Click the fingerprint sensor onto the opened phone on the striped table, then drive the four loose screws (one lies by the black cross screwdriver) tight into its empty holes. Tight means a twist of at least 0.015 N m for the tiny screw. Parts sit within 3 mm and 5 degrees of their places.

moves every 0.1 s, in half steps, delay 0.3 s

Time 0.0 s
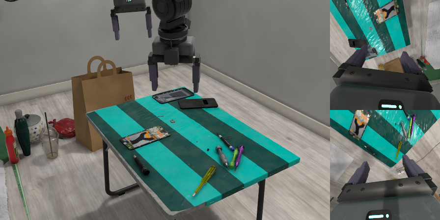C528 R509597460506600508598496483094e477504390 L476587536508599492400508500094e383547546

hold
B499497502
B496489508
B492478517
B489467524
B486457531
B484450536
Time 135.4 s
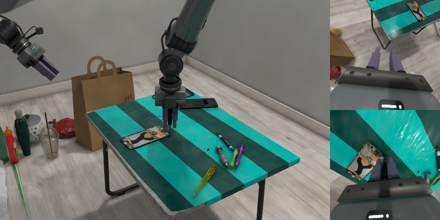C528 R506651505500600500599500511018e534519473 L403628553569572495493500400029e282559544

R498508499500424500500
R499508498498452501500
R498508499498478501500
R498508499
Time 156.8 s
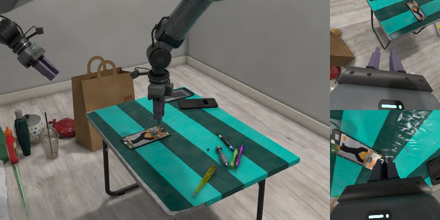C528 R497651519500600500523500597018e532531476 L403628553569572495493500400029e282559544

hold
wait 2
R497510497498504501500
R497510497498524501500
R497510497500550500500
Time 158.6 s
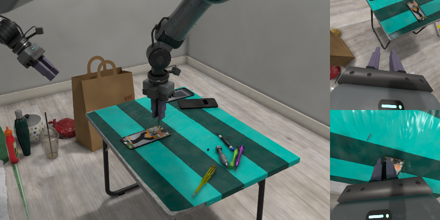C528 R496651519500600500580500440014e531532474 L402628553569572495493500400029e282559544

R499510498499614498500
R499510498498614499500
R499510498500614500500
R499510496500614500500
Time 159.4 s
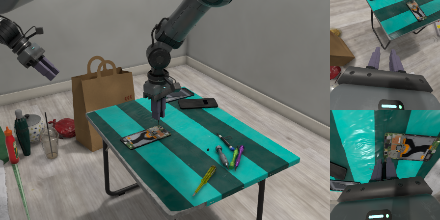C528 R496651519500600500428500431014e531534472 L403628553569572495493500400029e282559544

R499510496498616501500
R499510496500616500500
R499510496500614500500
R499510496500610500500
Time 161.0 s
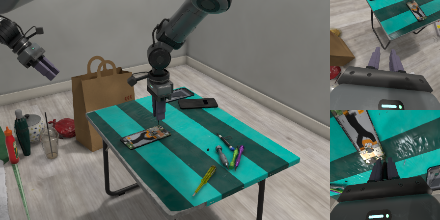C528 R496651519500600500457500590019e530537468 L403628553569572495493500400029e282559544

R497510497500388500500
R496510495498386501500
R496510495498386501500
R496510495500386500500
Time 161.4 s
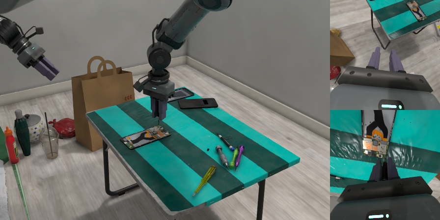C528 R497651519500600501411500546019e530536470 L403628553569572495493500400029e282559544

R496510495500386500500
R496510495500386500500
R497510497500386500500
R497510497500386500500
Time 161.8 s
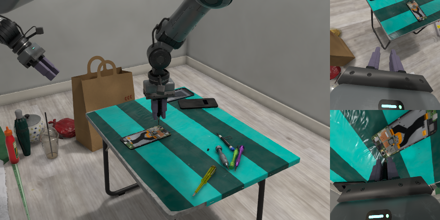C528 R497651519500600500407500463019e531534471 L403628553569572495493500400029e282559544

R496510495500386500500
R496510495500386500500
R496510495498386499500
R496510495498386499500
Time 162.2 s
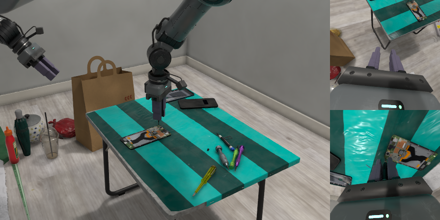C528 R497651519500600501469501405019e531533472 L403628553569572495493500400029e282559544

R494510495500386500500
R496510495500386500500
R498510494498386501500
R498510494498386501500
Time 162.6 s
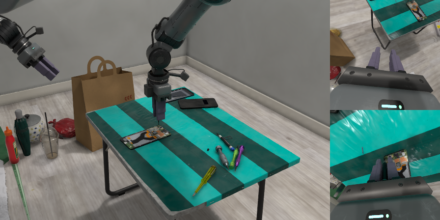C528 R496651519500600500552500415019e531533473 L403628553569572495493500400029e282559544

R497510497500384500500
R496510495500384500500
R496510495498386501500
R497510497498386501500
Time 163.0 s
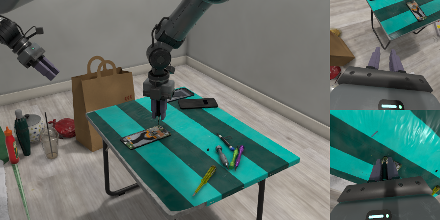C528 R497651519500600500599500484019e531532474 L403628553569572495493500400029e282559544

R497510497500386500500
R497510497500390500500
R496510495498410501500
R496510495498436501500
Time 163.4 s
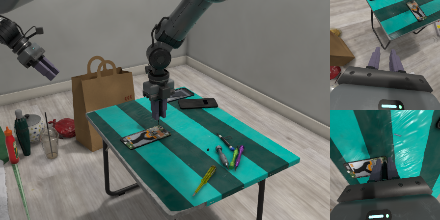C528 R497651519500600500576500565019e532531475 L403628553569572495493500400029e282559544

R497510497500466500500
R497510497500488500500
R498510494
hold
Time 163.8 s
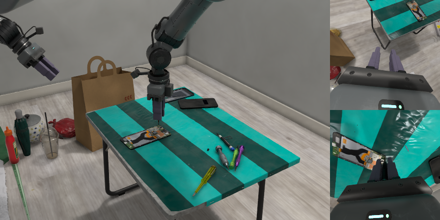C528 R496651519500600500526500597019e532531476 L403628553569572495493500400029e282559544

hold
hold
R496510495
R496510495500500500482
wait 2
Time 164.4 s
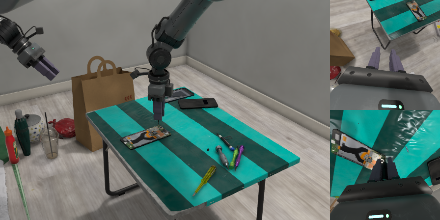C528 R497651519500600500524500597019e532531475 L403628553569572495493500400029e282559544

hold
R498510494498504501500
R498510494498524501500
R498510494500548500500
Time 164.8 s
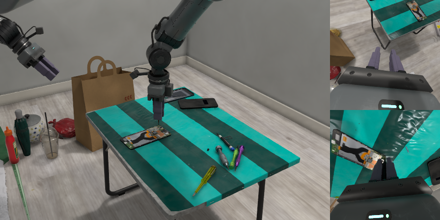C528 R496651519500600501524499597014e532531475 L403628553569572495493500400029e282559544

R498510494500578500500
R498510494498602501500
R496510495498612501500
R496510495498614501500
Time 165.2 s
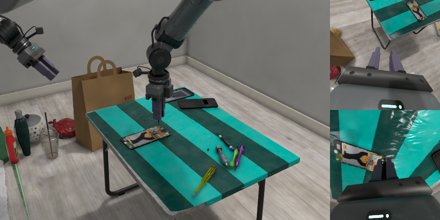C528 R496651519500600501548499588014e532531475 L403628553569572495493500400029e282559544

R498510494498616501500
R498510494498614501500
R498510494499614498500
R498510494499614498500
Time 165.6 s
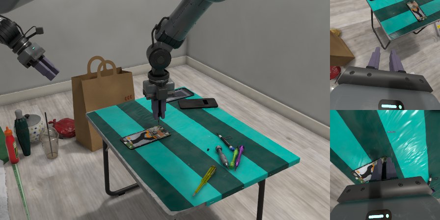C528 R496651519500600500598500522014e532531475 L403628553569572495493500400029e282559544

R499510496498614501500
R499510496498616501500
R498510494500614500500
R498510494500614500500
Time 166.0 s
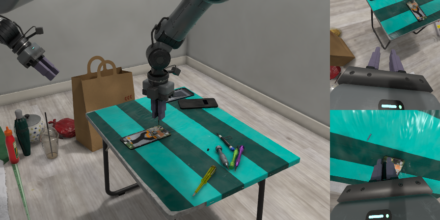C528 R496651519500600501580500440014e532532474 L402628553569572495493500400029e282559544

R498510494498614501500
R499510496498616501500
R498510494498614501500
R498510494498614501500
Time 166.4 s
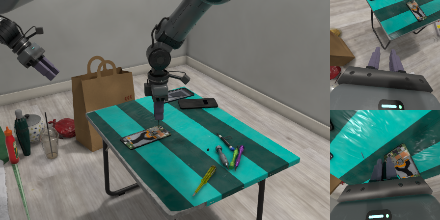C528 R496651519500600501506501400014e531532473 L403628553569572495493500400029e282559544

R498510494498614501500
R498510494498614501500
R498510494500614500500
R498510494500614500500
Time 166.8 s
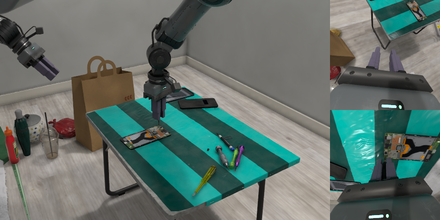C528 R496651519500600500428500431014e531533472 L403628553569572495493500400029e282559544

R498510494498614501500
R498510494498614501500
R498510494498614501500
R498510494498610501500
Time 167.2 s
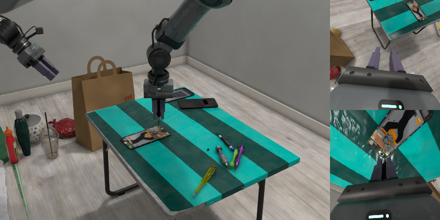C528 R496651519500600501401500510014e531534471 L403628553569572495493500400029e282559544

R498510494498592501500
R498510494500566500510
R498510494500536500504
hold
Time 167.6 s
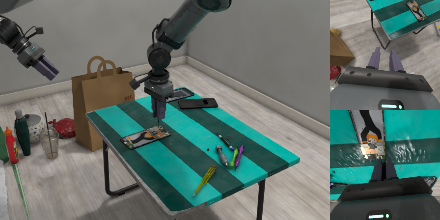C528 R496651519500600500440500580014e530536469 L403628553569572495493500400029e282559544

hold
hold
R496510495
R496510495498496501500
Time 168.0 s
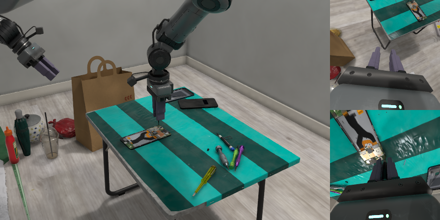C528 R496651519500600501460499592023e530536468 L403628553569572495493500400029e282559544

R497510497498476501500
R497510497500452500500
R497510497500422500500
R496510495500398500500
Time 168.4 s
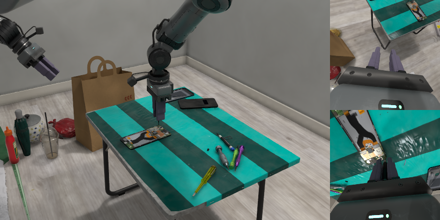C528 R496651519500600500457500590018e530536468 L403628553569572495493500400029e282559544

R496510495500388500500
R496510495499384498500
R497510497499384498500
R497510497498386501500
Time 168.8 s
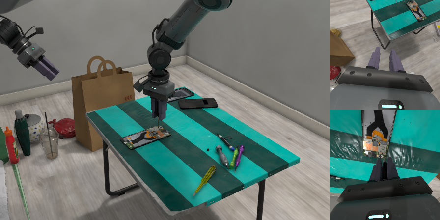C528 R496651519500600500412500547018e530535470 L403628553569572495493500400029e282559544

R496510495498386501500
R496510495500386500500
R496510495500386500500
R496510495498386501500
